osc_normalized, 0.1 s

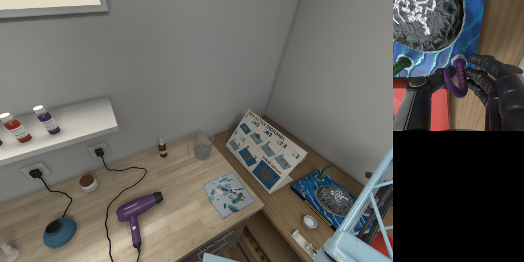R 575 -497 92, 1 -2 -100, 64 -77 2, 15, tips 0 -16 176, 30 27 178, 0 21 177, -30 27 178. Base. Camera 22 222 897, 73 17 -66, 23 -97 0

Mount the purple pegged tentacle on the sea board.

[0.000, 0.000, -0.003, 0.000, 0.000, 0.000, 1.00, 0.000, 0.000, 0.000, 0.000, 0.000, 0.000, 0.000, 0.000, 0.000, 0.000, 0.000, 0.000, 0.000, 0.000, 0.000]
